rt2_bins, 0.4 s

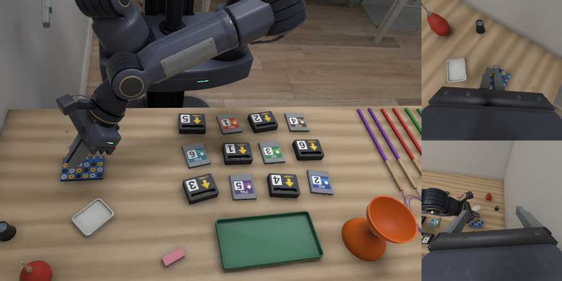R 330 -352 319, 88 -5 -48, 4 -99 17, 110. L 467 -289 72, 23 -56 -80, -92 -38 0, 5. Camera 879 -174 666, -57 24 -79, 22 96 14

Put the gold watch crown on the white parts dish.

0 128 128 128 128 128 128 0 189 146 114 125 128 171 240
